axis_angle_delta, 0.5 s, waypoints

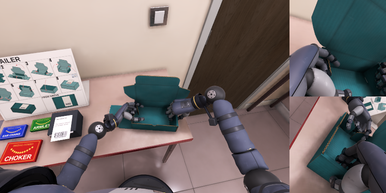R 454 -91 37, 2 10 -99, -14 99 10, 18, tips 15 33 123, 21 66 125, 4 66 124, -13 64 121, -28 65 109. L 455 78 50, 20 -90 -39, -98 -21 -4, 35, tips 18 -12 125, 18 -80 125, 7 -43 72, -10 -40 65, -21 -39 58. Base. Head 9 54. Camera 120 9 662, 58 9 -81, 15 -99 0

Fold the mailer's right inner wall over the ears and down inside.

right position: 0.3 -0.3 -0.4; rotation: -0.98 -0.19 0.04 2.7; gripper: 0.1; thumb: 0.1 1.9 -0.6; index: -0.1 -1.6 -0.5; middle: 0.1 -0.8 -0.2; ring: 0.1 -0.5 -0.1; little: 0.0 -0.3 0.0
left position: 0.0 0.1 -0.7; rotation: -0.84 0.53 0.13 0.8; gripper: 3.5; thumb: -0.3 0.0 0.0; index: -0.2 -0.1 0.0; middle: 0.0 -0.1 0.0; ring: 0.0 0.0 0.0; little: 0.0 0.0 -0.1
